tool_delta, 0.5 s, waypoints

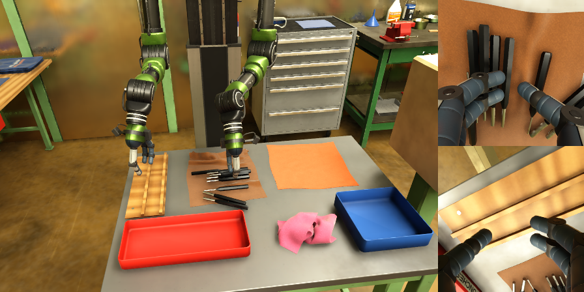R -268 608 845, 1 100 0, 25 0 97, 44, tips 0 -31 146, 12 30 147, -12 30 147. L 27 666 875, 0 100 1, 12 1 -99, 14, tips 0 16 145, 12 -15 147, -12 -15 147. Base. Camera 1560, -2 54 84, 100 4 0

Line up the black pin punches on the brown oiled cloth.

R500500500500500500501t500500500i500500500m500500500 L501500504500500500501t500500500i500500500m500500500 B500500500
